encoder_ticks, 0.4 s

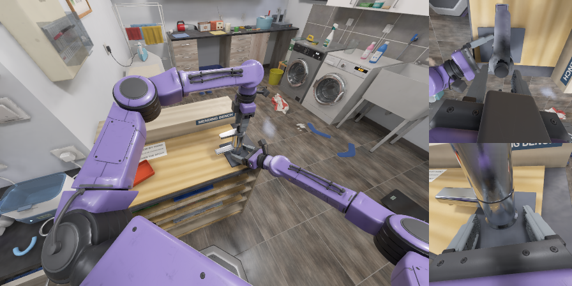R joints 77 21 76 79 -30 -9 112, 580 117 41, 33 86 -39, 93 -35 0, 78. L joints 115 24 68 71 -31 -106 -155, 588 137 208, 0 1 -100, 78 63 1, 44. Torso joints 756. Base. Head 26 48. Camera 115 33 611, 60 29 -74, 44 -90 0
2923,2285,2913,2951,1710,1948,3325,78,3356,2323,2819,2856,1691,840,280,44,756,0,0,2048,2343,2594

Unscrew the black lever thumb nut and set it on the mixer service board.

2930,2268,2888,2931,1712,1943,3335,78,3329,2326,2828,2850,1668,857,221,44,755,0,0,2048,2342,2594
